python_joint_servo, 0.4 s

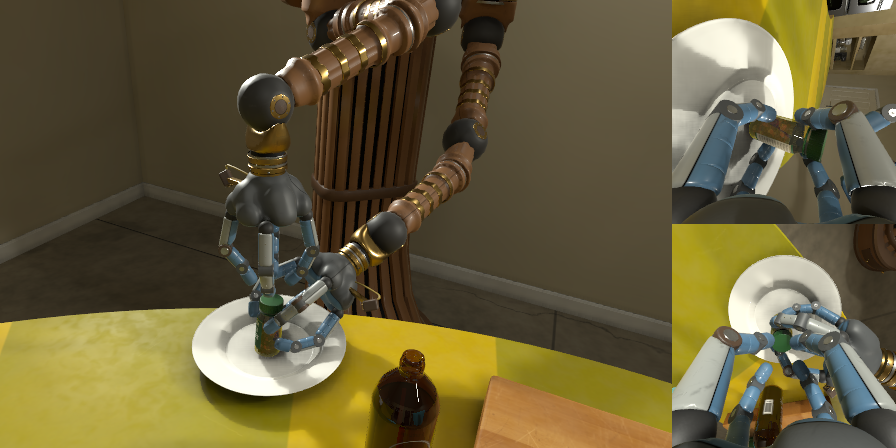R joints -9 105 113 85 -103 -69 -143, 715 -564 156, 8 1 -100, 32 95 4, 45, tips 0 -32 179, 26 -1 179, 0 32 179, -39 0 178. L joints -31 59 -54 33 -93 21 -3, 725 -566 56, 27 -88 -40, 75 -7 66, 51, tips 0 34 178, 33 5 177, -4 -37 177, -36 2 177. Torso joints 407. Camera 1403 -746 614, -82 35 -45, 36 93 7
right.servo_j([-0.154, 1.837, 1.965, 1.489, -1.795, -1.201, -2.495])
right.gripper.move(0.045)
right.move_thumb(0.000, -0.032, 0.179)
right.move_index(0.026, -0.001, 0.179)
right.move_middle(0.000, 0.032, 0.179)
right.move_ring(-0.039, 0.000, 0.178)
left.servo_j([-0.544, 1.038, -0.937, 0.575, -1.623, 0.366, -0.053])
left.gripper.move(0.051)
left.move_thumb(0.000, 0.034, 0.178)
left.move_index(0.033, 0.005, 0.177)
left.move_middle(-0.004, -0.037, 0.177)
left.move_ring(-0.036, 0.002, 0.177)
torso.move(0.407)

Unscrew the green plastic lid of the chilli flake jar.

right.servo_j([-0.160, 1.835, 1.960, 1.490, -1.796, -1.196, -2.492])
right.move_index(0.034, 0.000, 0.178)
right.move_middle(0.000, 0.032, 0.178)
right.move_ring(-0.042, 0.000, 0.178)
left.servo_j([-0.547, 1.034, -0.934, 0.570, -1.618, 0.366, -0.064])
left.gripper.move(0.036)
left.move_thumb(-0.001, 0.023, 0.173)
left.move_index(0.023, -0.008, 0.173)
left.move_middle(0.009, -0.027, 0.172)
left.move_ring(-0.019, 0.009, 0.170)
